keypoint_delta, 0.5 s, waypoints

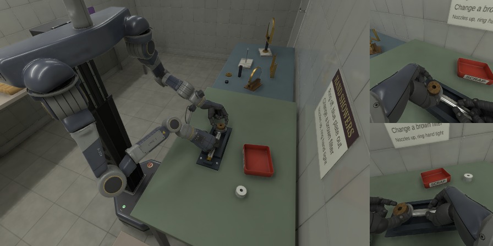R 100 664 569, 48 73 49, 72 0 -69, 0, tips 15 35 124, 17 58 126, 6 44 74, -10 40 65, -22 39 59. L 134 641 649, 26 78 -58, -91 0 -40, 30, tips 15 -16 124, 15 -77 125, 6 -44 74, -10 -40 66, -21 -40 60. Base. Camera 702, -4 69 72, 100 6 0

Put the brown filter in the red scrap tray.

R500502500496500504502501497t500501500i499500500m500500500r500500501l501500501 L501502499524500510476500489t501480497i502522496m500500497r500500498l500500498 B500500500
